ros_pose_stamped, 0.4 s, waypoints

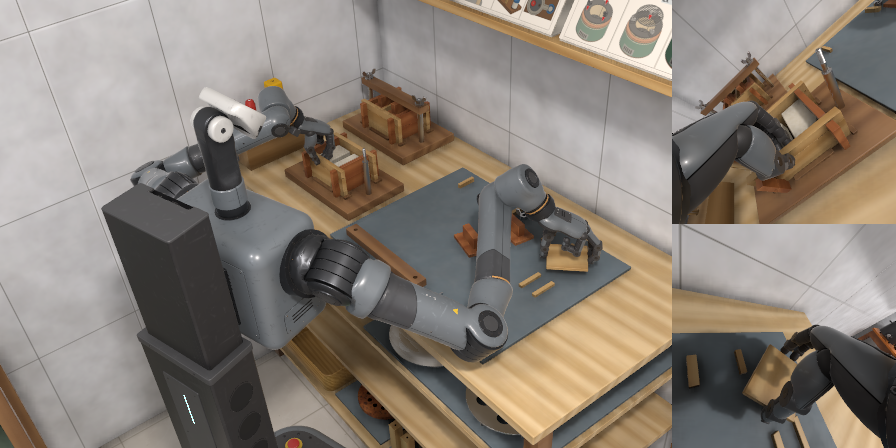R 595 -427 51, 1 -3 -100, 42 -91 3, 83, tips 16 -5 123, 28 94 125, 6 95 125, -14 42 56. L 570 263 103, -1 1 -100, -95 32 1, 7, tips 16 -33 123, 24 -57 124, 6 -55 124, -14 -43 57. Base. Camera -652 -950 1163, 57 56 -60, 63 -77 -12
right_pose: {position: {x: 0.5949, y: -0.4270, z: 0.0510}, orientation: {x: 0.977, y: 0.214, z: 0.001, w: 0.017}}
right_gripper: {position: 0.0834}
right_thumb: {thumb_x: 0.0163, thumb_y: -0.0054, thumb_z: 0.1233}
right_index: {index_x: 0.0279, index_y: 0.0944, index_z: 0.1245}
right_middle: {middle_x: 0.0056, middle_y: 0.0947, middle_z: 0.1246}
right_ring: {ring_x: -0.0135, ring_y: 0.0424, ring_z: 0.0564}
left_pose: {position: {x: 0.5696, y: 0.2633, z: 0.1031}, orientation: {x: 0.584, y: -0.812, z: -0.006, w: 0.002}}
left_gripper: {position: 0.0066}
left_thumb: {thumb_x: 0.0163, thumb_y: -0.0327, thumb_z: 0.1231}
left_index: {index_x: 0.0244, index_y: -0.0566, index_z: 0.1243}
left_middle: {middle_x: 0.0056, middle_y: -0.0550, middle_z: 0.1237}
left_ring: {ring_x: -0.0136, ring_y: -0.0431, ring_z: 0.0567}
base: {forward: 0.0000, left: 0.0000, turn_left: 0.000}

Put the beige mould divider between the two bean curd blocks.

right_pose: {position: {x: 0.5946, y: -0.4236, z: 0.0553}, orientation: {x: 0.976, y: 0.217, z: 0.002, w: 0.014}}
right_gripper: {position: 0.0680}
right_thumb: {thumb_x: 0.0169, thumb_y: 0.0066, thumb_z: 0.1251}
right_index: {index_x: 0.0278, index_y: 0.0885, index_z: 0.1251}
right_middle: {middle_x: 0.0056, middle_y: 0.0891, middle_z: 0.1246}
right_ring: {ring_x: -0.0133, ring_y: 0.0421, ring_z: 0.0566}
left_pose: {position: {x: 0.5696, y: 0.2631, z: 0.1030}, orientation: {x: 0.584, y: -0.812, z: -0.006, w: 0.002}}
left_gripper: {position: 0.0000}
left_thumb: {thumb_x: 0.0170, thumb_y: -0.0488, thumb_z: 0.1181}
left_index: {index_x: 0.0244, index_y: -0.0499, index_z: 0.1214}
left_middle: {middle_x: 0.0056, middle_y: -0.0448, middle_z: 0.1185}
left_ring: {ring_x: -0.0135, ring_y: -0.0432, ring_z: 0.0567}
